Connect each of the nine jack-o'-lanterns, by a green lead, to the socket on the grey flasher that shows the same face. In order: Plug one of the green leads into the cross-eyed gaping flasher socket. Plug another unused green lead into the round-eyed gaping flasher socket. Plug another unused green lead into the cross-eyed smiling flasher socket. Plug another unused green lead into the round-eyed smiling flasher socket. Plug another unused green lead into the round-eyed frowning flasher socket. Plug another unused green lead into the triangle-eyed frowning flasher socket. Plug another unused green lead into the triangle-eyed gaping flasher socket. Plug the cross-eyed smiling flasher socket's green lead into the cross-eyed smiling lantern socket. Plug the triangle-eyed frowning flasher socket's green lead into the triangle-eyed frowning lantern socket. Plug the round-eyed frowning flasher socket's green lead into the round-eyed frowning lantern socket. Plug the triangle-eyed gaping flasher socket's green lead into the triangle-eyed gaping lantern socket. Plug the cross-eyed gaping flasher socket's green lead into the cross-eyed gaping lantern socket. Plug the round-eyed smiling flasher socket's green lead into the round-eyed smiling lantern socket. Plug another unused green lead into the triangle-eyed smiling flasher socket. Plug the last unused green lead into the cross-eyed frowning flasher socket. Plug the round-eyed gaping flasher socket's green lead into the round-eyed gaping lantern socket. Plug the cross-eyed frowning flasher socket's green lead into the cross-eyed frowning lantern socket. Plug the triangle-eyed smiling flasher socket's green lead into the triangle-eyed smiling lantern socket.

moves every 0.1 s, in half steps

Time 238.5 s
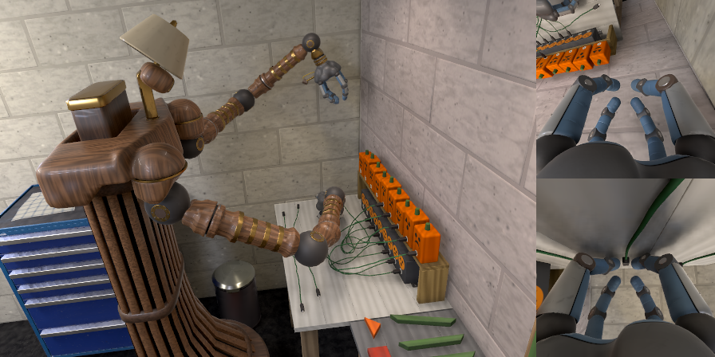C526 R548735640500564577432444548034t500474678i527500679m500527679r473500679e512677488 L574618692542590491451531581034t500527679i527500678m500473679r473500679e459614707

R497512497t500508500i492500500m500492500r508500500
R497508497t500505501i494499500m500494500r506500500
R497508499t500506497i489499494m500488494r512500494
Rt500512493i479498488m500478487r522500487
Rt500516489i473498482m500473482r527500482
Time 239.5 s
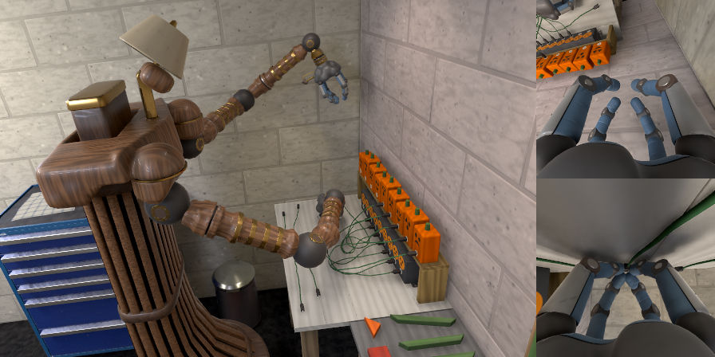C526 R548737639501564577432444548005t500484676i517505676m502509672r491498672e511678488 L574618692542590491451531581034t500527679i527500678m500473679r473500679e459614707

R497496499t500503498i492491496m498500500r501502500
R497486499t500504498i490490495m499498499r502502499
R499474498500502500500i492491496m499499500r501502500
R499458496500508500500r502502499
R496446495502516499500
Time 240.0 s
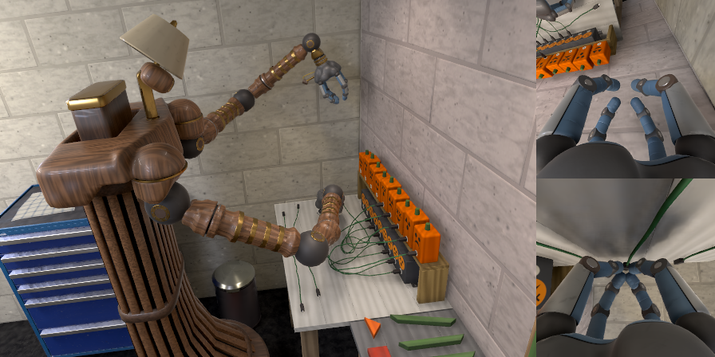C526 R548731639504564576435444551009t500482677i517503677m501510673r490498673e513676487 L574618692542590491451531581034t500527679i527500678m500473679r473500679e459614707

R496436489502526499500e512478480
R495430483502532499500
R495430476502534499500t500508496i489492494m499495497r505502497
R496430469502534499500t500511494i486492492m499492495r508502495
R500432461501536497500t500512493i483492490m499490493r510502493
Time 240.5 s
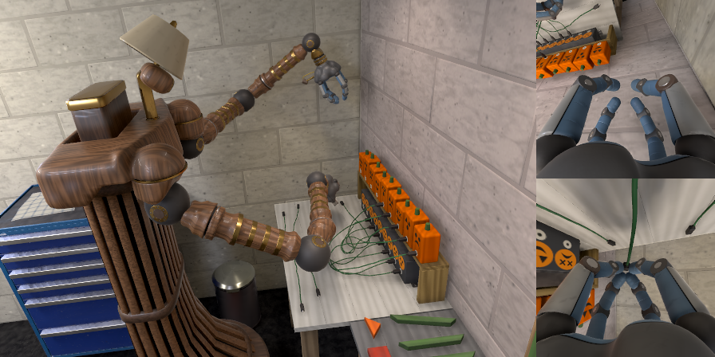C526 R549712633528563572452444567007t500483677i517503677m502509673r492498673e513675480 L574618692542590491451531581034t500527679i527500678m500473679r473500679e459614707

R502438456501536497500t500514492i480492488m498488492r512502492
R501444450504536499500t500515490i477491485m498486490r514503490
R504448445504538499500t500516490i477491484m498486490r514503490
R506454439501538497500t500517490i476490484m498485490r515503490
R509464436499536498500e495506493
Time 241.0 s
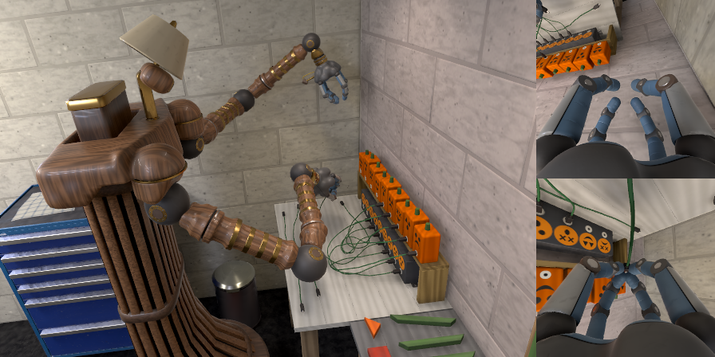C526 R551697618553561560477443579004t500484676i517503676m503507671r493497671e510680475 L574618692542590491451531581034t500527679i527500678m500473679r473500679e459614707

R514476432499536498500e494508490
R519488430499536498500e490514491
R530500434499536498500e490516497
R542506442499538498500e494512507
R553506455499538496500e502504521
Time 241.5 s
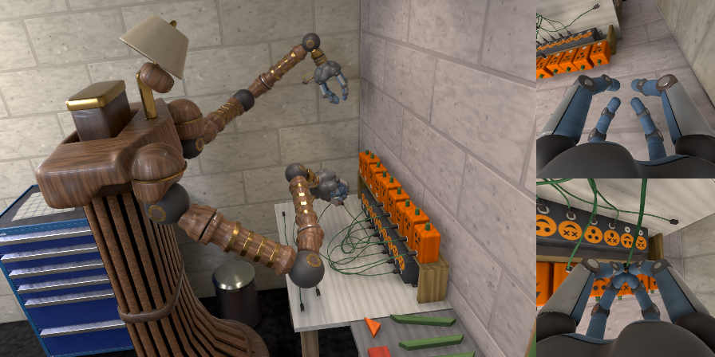C526 R561695600571559538504442581004t500484676i517503676m503507671r493497672e507684473 L574618692542590491451531581034t500527679i527500678m500473679r473500679e459614707

R562506471499536496500e508498536
R563504486497532499500e510494546
R557502492497530499500e512488551
R549502498499526498500e512486547
R541502501499518498500i477489485
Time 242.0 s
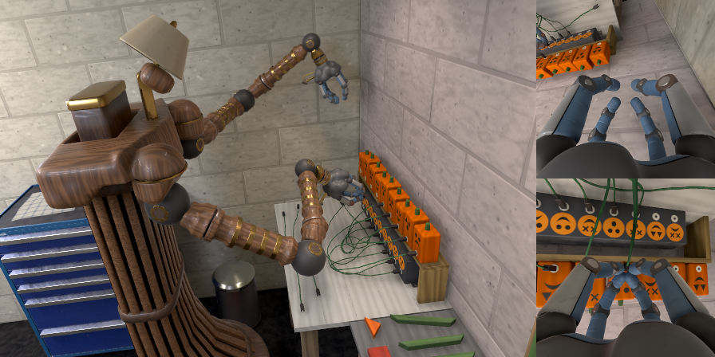C526 R578696597580558517525442577004t500484676i517503676m503507671r493497672e510682483 L574618692542590491451531581034t500527679i527500678m500473679r473500679e459614707

R535500501499510498500
R528500500t499514492i480488488m497489493r512503493
R514500499t499513493i482488490m497491495r509503495
Rt499508496i491490495m497499500r501503499
Ri492491496m497500501r500503500
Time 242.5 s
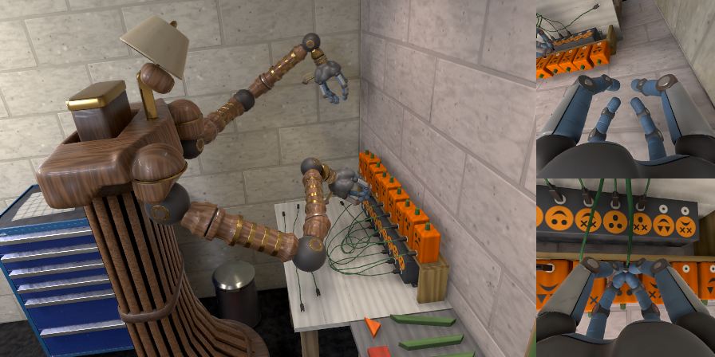C526 R583696597581557515527442577006t500483677i518503677m502508673r492497673e511680486 L574618692542590491451531581034t500527679i527500678m500473679r473500679e459614707

Rm497500500
Ri491491495r502503499
hold
hold
R506496500500508506500
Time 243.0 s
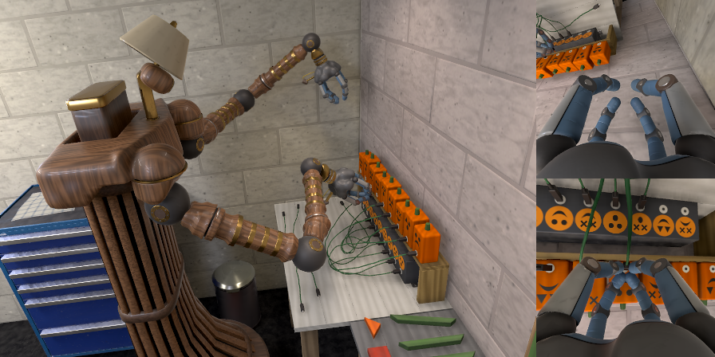C526 R583696597580558514528442577007t500483677i518502678m502510674r491498673e511680486 L574618692542590491451531581034t500527679i527500678m500473679r473500679e459614707

R516492502500514511500
R516492502499510507500t499509495i489491494m498496498r504502498
R513496499i490492495m498497498r502502498
R509498496
R509498496
